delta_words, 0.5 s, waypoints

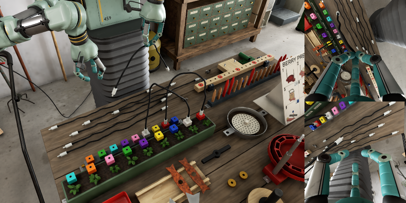R -222 514 672, 10 99 7, -91 6 42, 37, tips 0 -26 146, 23 13 147, -23 14 146. L -17 434 771, -18 98 -11, -58 -2 81, 0, tips 0 9 148, 5 -4 148, -5 -2 146. Base. Camera 802, 0 70 72, 100 0 0

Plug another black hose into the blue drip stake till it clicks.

R right 1 away 1 close 1t500500500i500500500m500500500 L right 1 away 1 tipaway 0 open 38t500470479i468520468m530517471 B500500500
